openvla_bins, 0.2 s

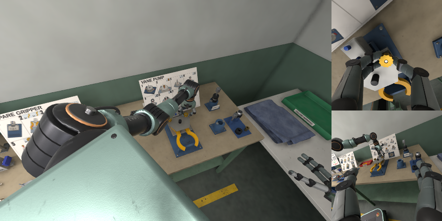R 515 213 540, -56 -53 64, 81 -18 56, 126, tips 0 -75 146, 12 74 147, -12 74 147. L 135 26 923, 0 63 77, 96 21 -17, 21, tips 0 20 145, 12 -18 146, -12 -18 146. Base. Head 46 51. Camera 1701, 0 -63 -77

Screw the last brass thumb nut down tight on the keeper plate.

128 128 128 128 128 128 255 128 128 128 128 128 128 128 128 128 128 129 128 128 182 195 12 128 126 127 128 130 127 128 129 128 128 128 128 128 128
